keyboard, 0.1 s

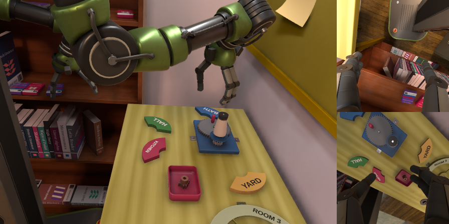R 149 311 642, 0 100 0, 66 0 -75, 75, tips 0 -46 146, 12 45 147, -12 46 146. L -311 426 808, 9 100 3, -95 10 -28, 126, tips 0 75 145, 12 -74 147, -12 -74 147. Camera 1339, 4 51 86, 100 -7 0

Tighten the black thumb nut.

esc
